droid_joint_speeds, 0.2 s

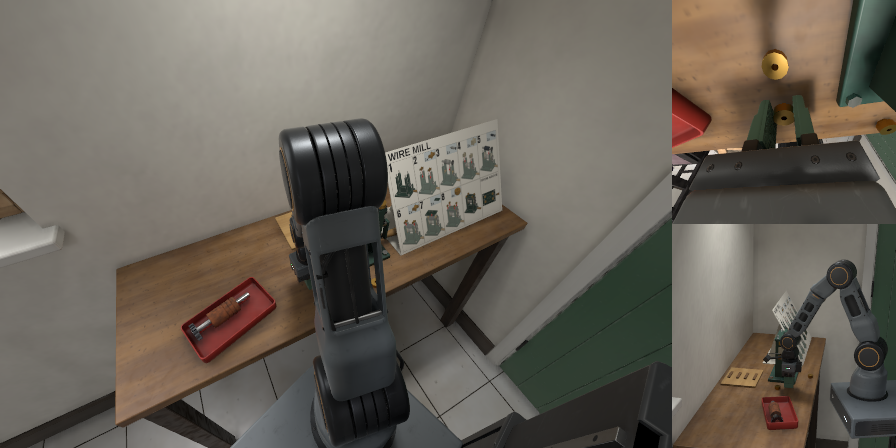R joints 29 18 134 -1 28 -11, 340 -154 794, -1 0 -100, -30 -95 0, 23. Torso joints 414. Base. Head -45 46. Camera -3 109 1443, 49 -49 -72, -71 -70 0

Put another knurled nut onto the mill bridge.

[0.00, -0.47, -0.04, 0.00, 0.50, -1.35, 1.00, 0.000, 0.000, 0.000, 0.00, 0.00, 0.00]
